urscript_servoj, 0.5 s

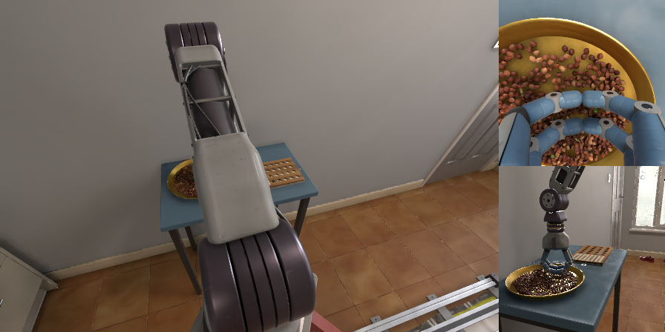R joints 51 60 90 5 30 158, 599 -464 24, 2 4 -100, -84 55 0, 0, tips 18 -7 130, 18 8 130, -18 6 132, -18 -6 131. Torso joints 527. Head -69 42. Camera 173 112 706, 27 -70 -66, -93 -36 0
servoj([0.8945, 1.0531, 1.5743, 0.0838, 0.5315, 2.7531])
rq_move(255)
set_thumb([0.018, -0.007, 0.130])
set_index([0.018, 0.008, 0.130])
set_middle([-0.018, 0.006, 0.132])
set_ring([-0.018, -0.006, 0.131])
set_torso([0.527])
set_head([-1.1977, 0.7275])

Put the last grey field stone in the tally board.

servoj([0.9719, 1.0476, 1.4672, 0.0288, 0.6741, 2.0099])
set_thumb([0.018, -0.006, 0.130])
set_index([0.018, 0.007, 0.129])
set_middle([-0.018, 0.002, 0.129])
set_ring([-0.018, -0.002, 0.129])
